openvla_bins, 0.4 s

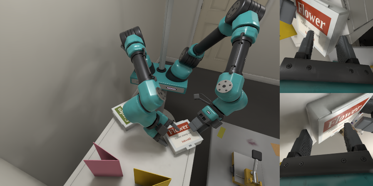R 120 172 576, 69 61 40, 64 -77 6, 69. L 241 150 605, -66 69 29, 65 33 69, 51. Camera 1550, 0 -73 -69

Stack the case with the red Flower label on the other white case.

139 127 133 128 128 128 188 117 133 126 128 128 128 138
